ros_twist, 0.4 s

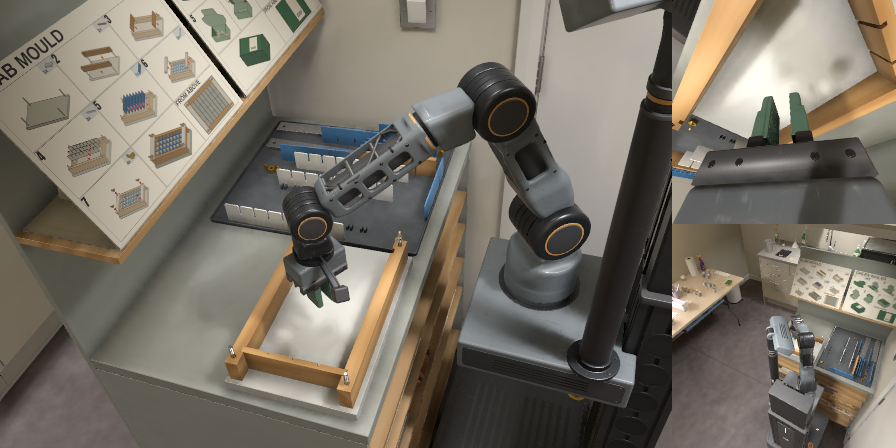R 412 270 119, 0 0 -100, 52 85 0, 17. Base. Camera 18 934 968, 34 -66 -67, -92 -37 -10

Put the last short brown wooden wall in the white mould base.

twist: {linear: {x: 0.011, y: -0.241, z: -0.016}, angular: {x: 0.01, y: -0.02, z: -1.20}}
gripper: {position: 0.017}
cmd_vel: {linear: {x: 0.000, y: 0.000}, angular: {z: 0.000}}
